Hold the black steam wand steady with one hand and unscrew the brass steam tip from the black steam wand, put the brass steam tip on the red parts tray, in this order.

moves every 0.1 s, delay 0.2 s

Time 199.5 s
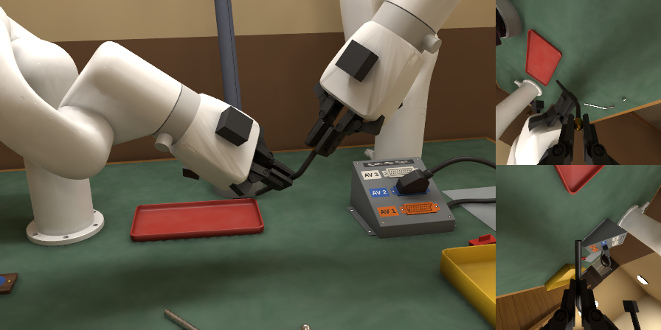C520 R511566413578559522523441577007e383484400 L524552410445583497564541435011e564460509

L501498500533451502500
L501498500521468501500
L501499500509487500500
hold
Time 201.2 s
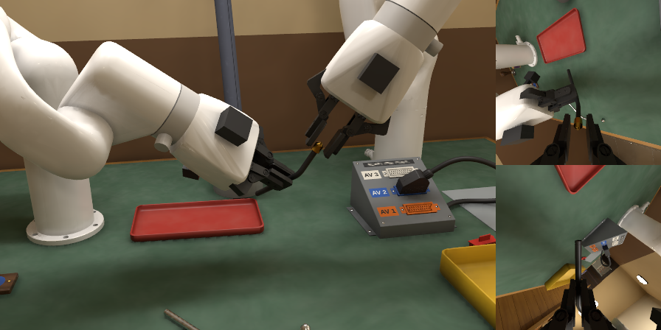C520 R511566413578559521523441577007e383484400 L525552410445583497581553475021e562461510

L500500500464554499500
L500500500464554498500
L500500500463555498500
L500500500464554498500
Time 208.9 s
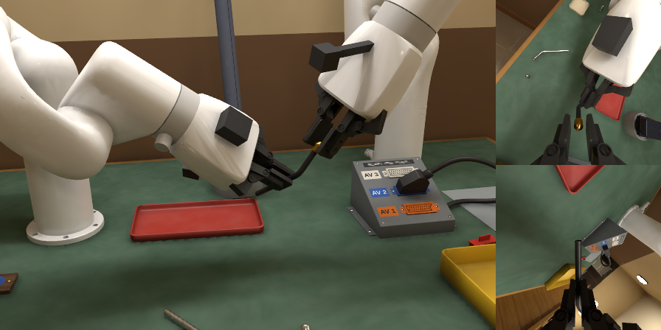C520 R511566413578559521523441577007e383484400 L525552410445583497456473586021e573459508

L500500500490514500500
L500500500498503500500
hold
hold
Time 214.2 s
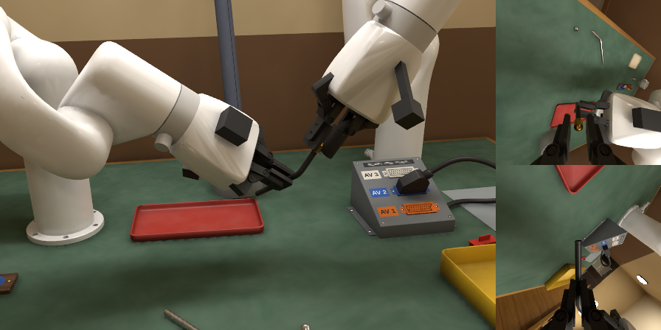C520 R511566413578559521523441577007e383484400 L525552410445583497421446469021e570459508

L500500500464554498500
L500500499463555498500
L499500500463555498500
L500500500464554499500
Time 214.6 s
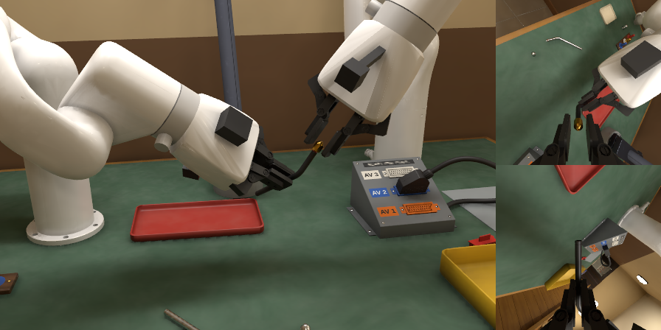C520 R511566413578559521523441577007e383484400 L525552410445583497429455554021e572459508

L500500500466551499479
L501500500478534499500
hold
L500500500
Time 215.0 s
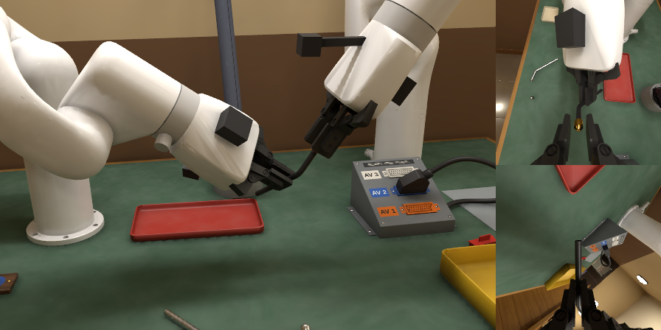C520 R511566413578559521523441577007e383484400 L525552409444583497490497599021e575459507

L499500500500500500500
hold
hold
hold
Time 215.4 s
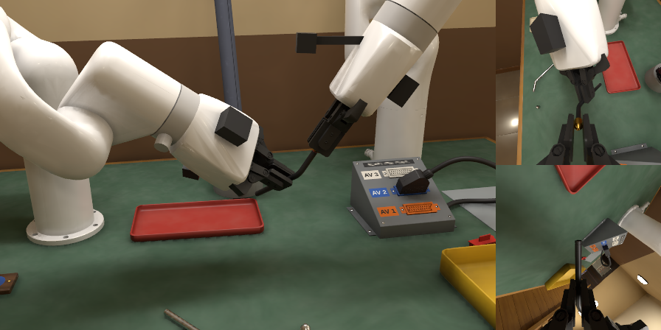C520 R511566413578559521523441577007e383484400 L525552410444583497502505600011e575459507

L500500500502497500500
L500500500514479501500
L500500500527460501500
L500500500534449501500
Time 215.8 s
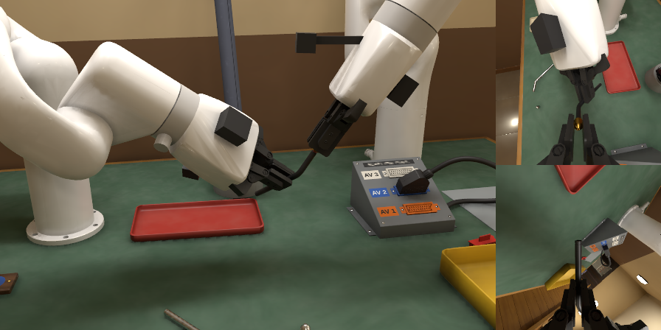C520 R511566413578559521523441577007e383484401 L525552410445583497501504600011e575459507

L500500500536446502500
L500500500536446502500
L500500500536445502500
L500500500536445502500e491501502
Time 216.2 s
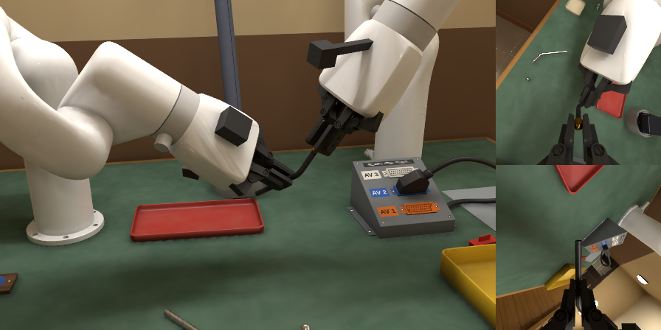C520 R511566413578559521524441577007e383484400 L525552410445583497445466576011e573459508

L500500500537445502500
L500500500537445502500
L499500500536445502500
L500500500536446502500
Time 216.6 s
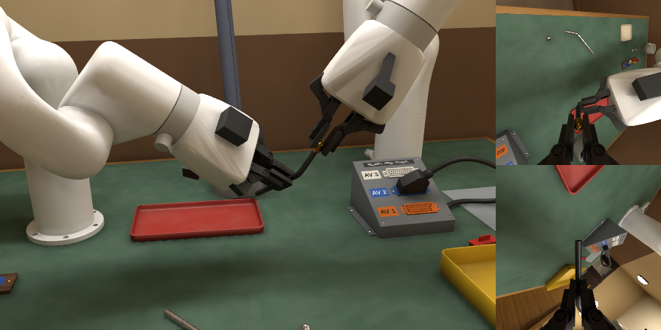C520 R511566413578559521524441577007e383484401 L525552410445583497417444496011e571459508

L500500500536446502500
L500500499537446502500
R500499500500500499500 L500500500537445502500
L500500500537445502500
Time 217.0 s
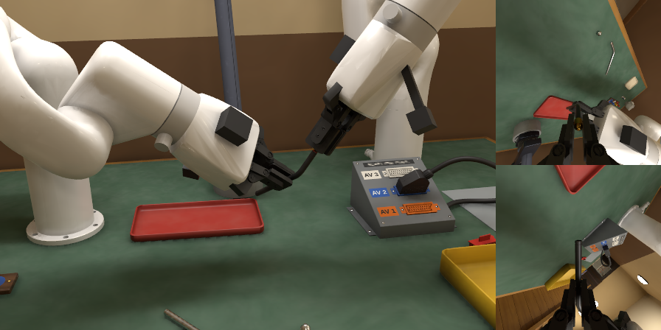C520 R511566413578559521524441577007e383484401 L525552410445583497452465420011e568460509

L500501500536446501500
L500501500536446501500
L500500500536445502500
L500500501536445502500
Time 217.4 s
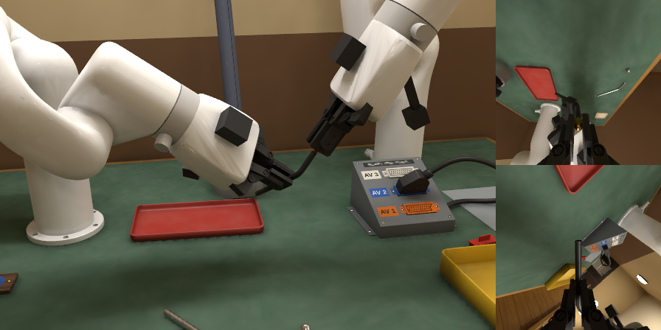C520 R511566413578559522524441577007e383484400 L525552409444583497523512403011e566460509

L500500500537446502500e489502501
L501499500537446502500
L501499500534449502500
L501499500522466501500
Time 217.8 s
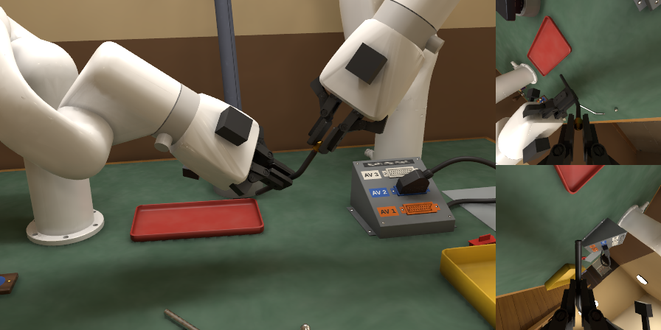C520 R511566413578559522523441577007e383484400 L525551410445583497573547450011e563461510

hold
hold
L500499500501500500500
hold
